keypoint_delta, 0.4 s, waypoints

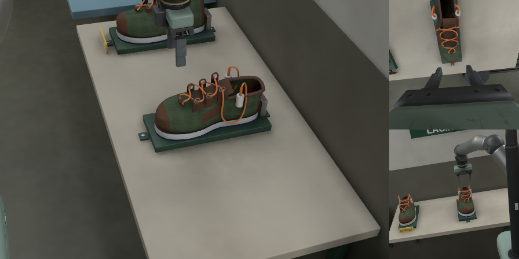R -5 676 981, 5 100 1, 28 0 -96, 60. Camera 932, 3 68 74, 100 -5 0

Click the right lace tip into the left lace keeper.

R487487486487500496492501498
